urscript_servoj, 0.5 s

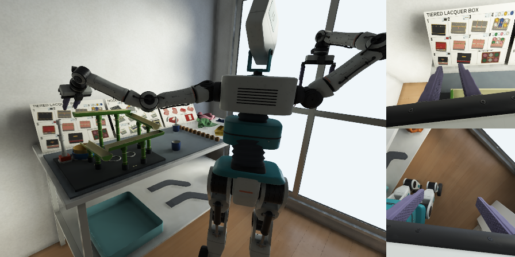R joints 6 133 27 107 -38 102 -149, 300 -323 1225, 0 0 -100, 0 -100 0, 128. L joints 109 130 -39 42 -119 78 -41, -160 921 1087, 33 69 -64, 91 -42 1, 38. Torso joints 362. Base. Camera -975 52 1285, 93 24 -28, 25 -97 3
servoj([0.1036, 2.3199, 0.4699, 1.8620, -0.6648, 1.7816, -2.5967]) # right
rq_move(0) # right
servoj([1.9037, 2.2754, -0.6799, 0.7251, -2.0748, 1.3698, -0.7145]) # left
rq_move(180) # left
set_torso([0.362])
set_base([0.000, 0.000, 0.0000])

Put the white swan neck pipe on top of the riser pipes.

servoj([2.1342, 2.1719, -0.8503, 0.8547, -2.0773, 1.4494, -0.7622]) # left
set_base([0.000, 0.000, -0.0003])
